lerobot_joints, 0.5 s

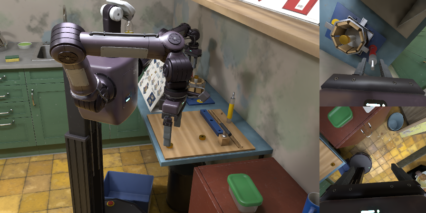R joints -6 143 24 108 -81 54 128, 406 -311 344, 0 0 -100, 0 -100 0, 110. L joints 138 72 116 19 72 72 -129, 241 814 176, 0 0 -100, -88 48 0, 38. Torso joints 726. Base. Camera 586 -1090 842, -25 85 -46, 95 30 5
{"right_j1.pos": -5.6, "right_j2.pos": 143.2, "right_j3.pos": 24.2, "right_j4.pos": 107.7, "right_j5.pos": -80.6, "right_j6.pos": 53.8, "right_j7.pos": 127.5, "right_grip.pos": 100, "left_j1.pos": 137.7, "left_j2.pos": 71.8, "left_j3.pos": 116.2, "left_j4.pos": 19.5, "left_j5.pos": 72.2, "left_j6.pos": 71.9, "left_j7.pos": -129.1, "left_grip.pos": 35, "t1.pos": 725.5, "forward.pos": 0.0, "left.pos": 0.0, "turn_left.pos": 0.0}

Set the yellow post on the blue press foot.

{"right_j1.pos": -5.7, "right_j2.pos": 143.3, "right_j3.pos": 24.3, "right_j4.pos": 107.6, "right_j5.pos": -80.6, "right_j6.pos": 53.9, "right_j7.pos": 127.5, "right_grip.pos": 100, "left_j1.pos": 150.5, "left_j2.pos": 66.5, "left_j3.pos": 107.1, "left_j4.pos": 23.2, "left_j5.pos": 79.8, "left_j6.pos": 76.0, "left_j7.pos": -122.6, "left_grip.pos": 35, "t1.pos": 725.1, "forward.pos": 0.0, "left.pos": 0.0, "turn_left.pos": 0.0}
